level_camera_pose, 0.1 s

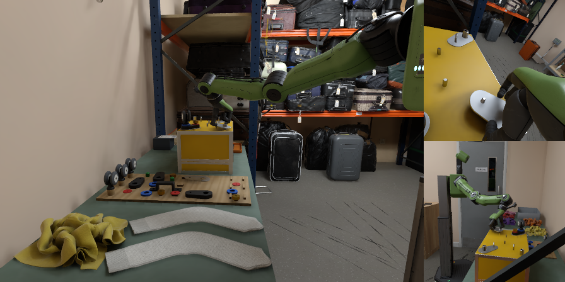R 38 179 1183, -9 99 11, 76 -1 65, 29, tips 16 18 107, 16 79 109, 6 45 62, -11 43 55. Base. Camera 391, 0 20 98, 100 0 0
R510545546491599511576499565029t500500500i500500500m500500500r500500500 B500500500

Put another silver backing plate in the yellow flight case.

R510547546491599511576500565015t499503498i500494498
